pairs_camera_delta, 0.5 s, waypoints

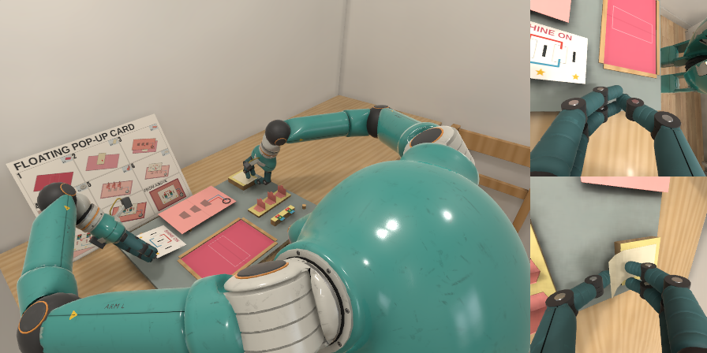R -36 3 1133, -31 54 79, -64 -72 24, 15, tips 0 -16 145, 12 16 146, -12 16 146. L -278 186 815, 63 59 50, 63 -2 -77, 0, tips 0 6 145, 12 -3 146, -12 -3 146. Base. Camera 1528, -3 -83 -55

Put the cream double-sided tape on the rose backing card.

R: position x=+0 y=+0 z=+0 grip=-9 thumb thumb_x=+0 thumb_y=+5 thumb_z=+1 index index_x=+0 index_y=-5 index_z=+1 middle middle_x=+0 middle_y=-5 middle_z=+1 | L: position x=+0 y=+0 z=+0 grip=+1 thumb thumb_x=+0 thumb_y=-2 thumb_z=-1 index index_x=+0 index_y=+2 index_z=+0 middle middle_x=+0 middle_y=+1 middle_z=-1 | base forward=+0 left=+0 turn_left=+0.0
